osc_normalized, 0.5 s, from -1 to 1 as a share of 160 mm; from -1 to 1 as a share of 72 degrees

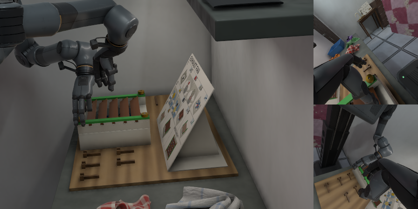R 425 -152 304, 1 0 -100, -48 88 0, 38, tips 17 20 124, 26 74 125, 6 74 124, -13 40 67. L 322 13 143, 0 0 -100, 6 100 0, 96, tips 17 13 121, 29 -106 123, 6 -107 124, -13 -41 66. Base. Camera 496 -1497 741, 5 93 -36, 100 -8 -5

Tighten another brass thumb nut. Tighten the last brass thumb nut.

[0.000, 0.000, 0.000, 0.000, 0.000, 0.000, 0.21, 0.000, 0.000, 0.000, 0.000, 0.000, 0.000, 0.000, 0.000, 0.000, 0.000, 0.000, 0.000, 0.079, 0.085, 0.158, 0.000, 0.000, 0.000, -0.61, 0.000, -0.106, 0.013, -0.003, 0.065, 0.006, 0.000, 0.076, 0.000, 0.000, 0.000, 0.000, 0.000, 0.000, 0.000]
